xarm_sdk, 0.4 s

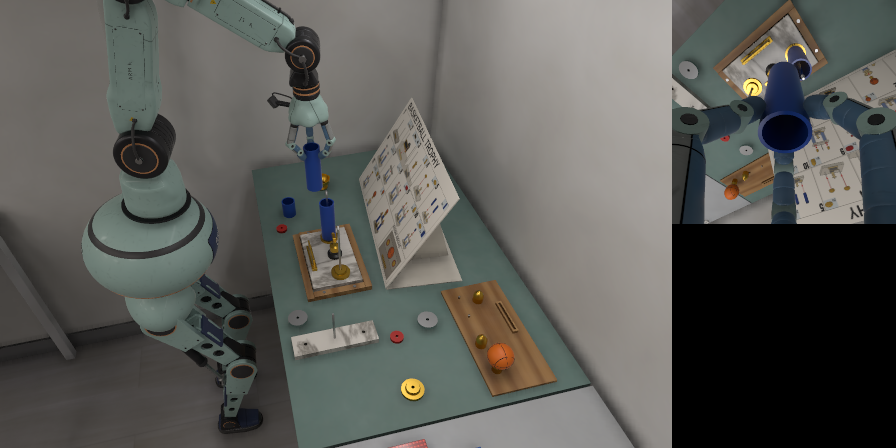R 354 -52 333, 0 2 -100, 92 39 1, 34, tips 0 -25 146, 23 13 146, -21 12 146. Base. Camera 213 -1072 1010, 14 74 -66, 97 -22 -4
arm.set_servo_cartesian([353.8, -52.0, 333.4, 179.5, -0.9, 113.0])
arm.set_gripper_position(205)
arm.move_thumb(0.0, -24.7, 146.0)
arm.move_index(22.7, 12.9, 146.0)
arm.move_middle(-21.3, 12.3, 146.4)
base.move(0.0, 0.0, 0.0)

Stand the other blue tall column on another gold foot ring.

arm.set_servo_cartesian([378.6, -150.3, 345.1, 180.3, 0.0, 110.3])
arm.set_gripper_position(116)
arm.move_thumb(0.0, -15.1, 142.1)
arm.move_index(9.8, 5.9, 141.0)
arm.move_middle(-7.5, 4.3, 140.4)
base.move(0.1, -0.1, 0.0)
